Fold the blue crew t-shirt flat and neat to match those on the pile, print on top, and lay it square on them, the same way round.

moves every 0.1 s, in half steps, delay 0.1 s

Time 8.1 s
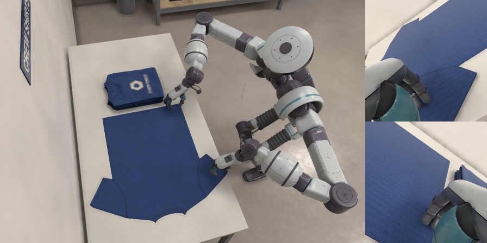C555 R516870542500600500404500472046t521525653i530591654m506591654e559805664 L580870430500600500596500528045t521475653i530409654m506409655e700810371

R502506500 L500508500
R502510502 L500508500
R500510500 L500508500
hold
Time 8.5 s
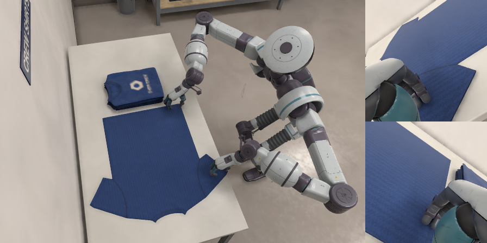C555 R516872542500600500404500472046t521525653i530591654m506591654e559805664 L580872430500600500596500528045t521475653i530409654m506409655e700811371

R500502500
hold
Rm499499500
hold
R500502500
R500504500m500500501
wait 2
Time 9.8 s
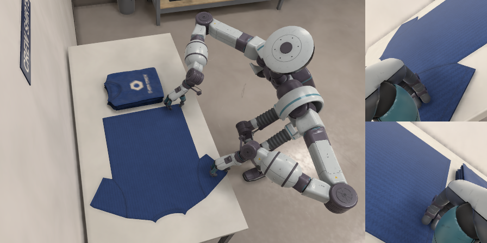C555 R516873542499600500404499472045t521525653i530590655m506590655e559805664 L580873430500600500596500528045t521475653i530409654m506409655e700811371

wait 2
Rm500501500
Ri501501499 L500502500
R500506500500500500500 L500504500
R500506500498500502500 L500506500
Ri500501500
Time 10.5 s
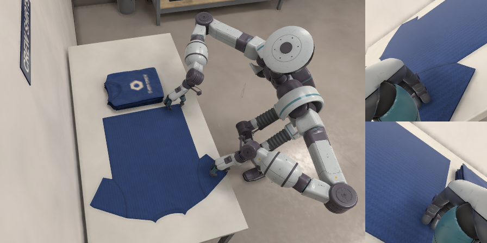C555 R516873542498600500404498472045t521525653i530591654m506590654e559805664 L580873430500600500596500528045t521475653i530409654m506409655e700811371

hold
R500506500i499500501m500501501
Rt500500501
Ri500499500
L498504500
Rm499501500 L498506500
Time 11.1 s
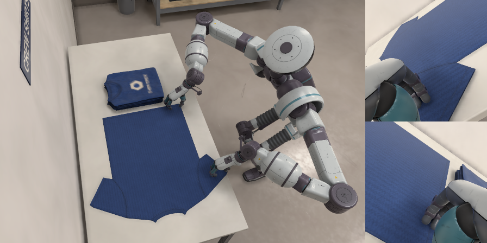C555 R516873542498600499404498472045t521526654i530591655m506591655e559806665 L580873431500600500596500528045t521475653i530409654m506409655e700811371

L498508500
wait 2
R498506498t500502500m500499500 L498506498t501498500
R496506498t501509498i500496499m501497499 L496506498t501491498i500504499m500503499
R494506498t502521495i500488498m501493498 L494506498t502479496i500512498m500507498
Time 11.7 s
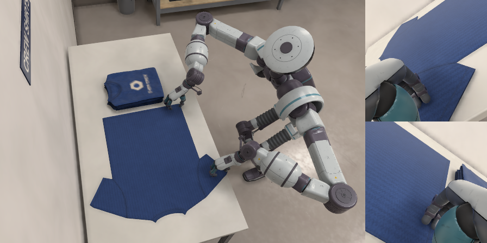C555 R516873542498600499404498472045t521526654i530590654m505591655e559806665 L580874431500600500596500528045t521475653i530409654m506409655e700811371

R494506498t503531491i499481496m501489497 L494506498t503469491i500519495m500510497
R496504498t503529490i499480495m500489497 L496504498t503470490i500520495m500510497
R496502498t502520493i500485495m500490498 L496502498t502480493i500515496m500509498
Rt501511497i500489497m500493499 L496500498m500507499
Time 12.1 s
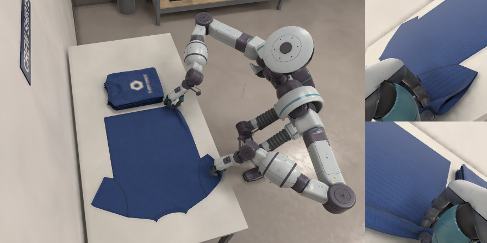C555 R515873542498600499404498472003t524554646i529574651m506580652e559806664 L579874430500600500596500528003t524446646i530427650m506420651e699812371

R496500498 L496500498t501488496i500512497m500506500
R494500498t500509497m500495499 L496500498t501490497i499511497
R494502498t500507498i500489497m500496500 L496500498t500492498i499511497m500503501
R494502500t499505499i500491498 L494502498t500495499i499509498m500501501
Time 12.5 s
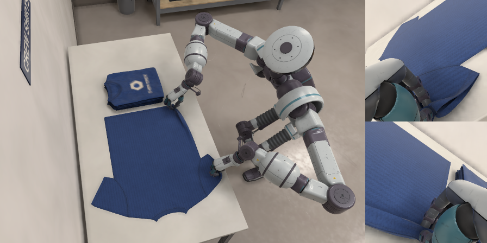C555 R514873541498600499404498472000t524555648i530575652m506575652e559806664 L578874430500600500596500528000t524444647i530426652m506428651e699813371

R496502500t500508498i500489497m500496500 Lt500496500i500509498m500501501
R496502498t500512496i500487496m500495499 L496502498
R494502498t501516494i499485495m500493498 L494502498t501493498i500510497m500502500
R494502498t501519492i499483493m500492497 Lt501488496i500512496m500504499
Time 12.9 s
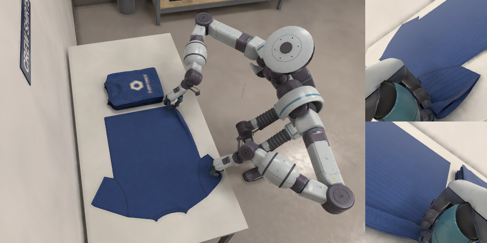C555 R513873541498600499404498472000t524553649i530573653m506573653e558806664 L578874430500600500596500528000t523446649i530427653m506429652e698813371

R494504498t501520491i499481493 L494502498t502485494i500515495m500505499
Rt502522490i500480492m501492497 L494502498t503479491i499519493m500506498
R496502498i500479492m501492497 L494504498t503478490i499520492m500506498
R494504498t502523490m501491497 L494504498t503477489i499521492
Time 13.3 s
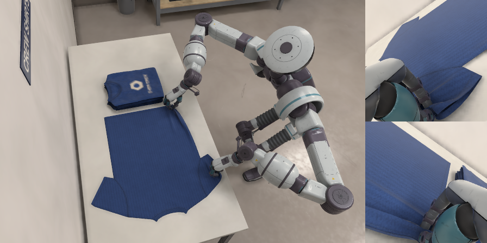C555 R512873541498600499404498472000t524554649i529573654m506572653e558806663 L577874429500600500596500528000t523445650i530428654m506433652e697814371

R494504498t502524489i499478491 Lt503476489m501506498
Rm500491496 L496504498i499522491
Rm500491496 Lt503475488m501506497
Li500523490
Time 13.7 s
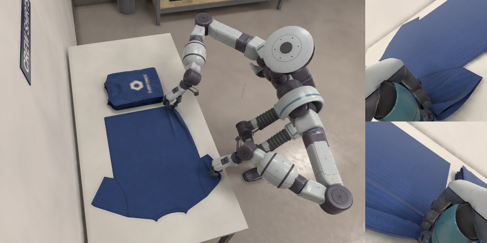C555 R511873541498600499404498472000t523554650i528573654m506571653e558806663 L576874429500600500596500528000t522445650i529428654m506434652e697815371

hold
Ri501477491m501491496
Lt503475488
Rt502525489
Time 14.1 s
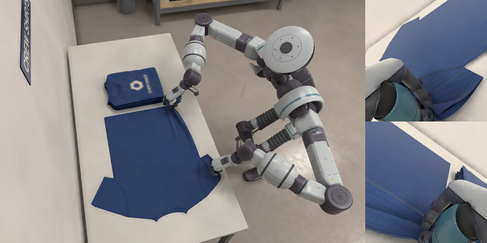C555 R511873541498600499404498472000t524553650i529573654m506571653e558806663 L576874429500600500596500528000t523445650i532429654m506433652e697815371

Li497522491
Rm501490496 Lm500507497
Rt502526488i499476490
Lt504474488i500523490
hold
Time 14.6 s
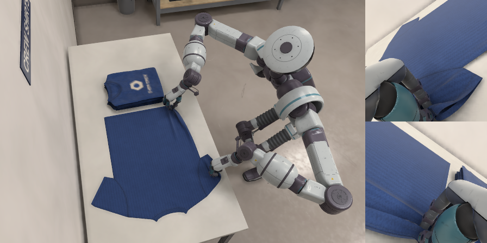C555 R511873541498600499404498472000t524554650i530573655m506571654e558806663 L576874429500600500596500528000t521445650i529429654m506434652e697815371

Lm501507497
Li497523490
Lt503474487m501508496
hold
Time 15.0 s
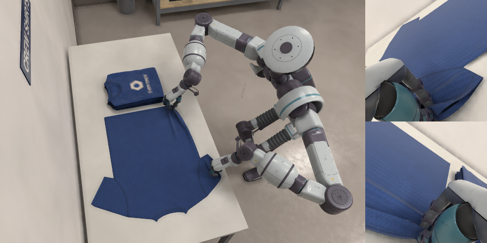C555 R511873541498600499404498472000t525554650i531573655m506571654e558806663 L576874429500600500596500528000t522444650i531429655m506434652e697815371

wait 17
Li499524489
hold
hold
Li494522490
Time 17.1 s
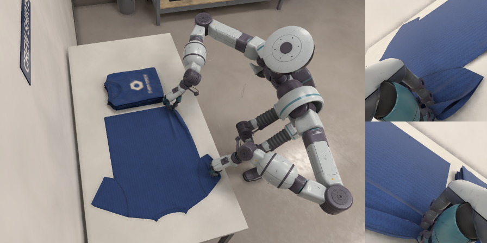C555 R511873541498600499404498472000t525554650i531573655m506570654e558806663 L576874429500600500596500528000t524444650i535430654m507434652e697815371

hold
hold
Li498523490
hold
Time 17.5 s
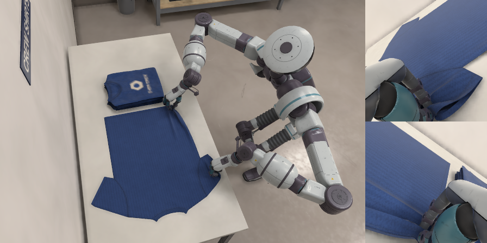C555 R511873541498600499404498472000t525554650i531573655m507571654e558806663 L576874429500600500596500528000t522444650i531429655m506434652e697815371

hold
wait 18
R498494500 L492474498
R496484498502500498500 L484446495
R492482498502500496500 L476440493500500498500
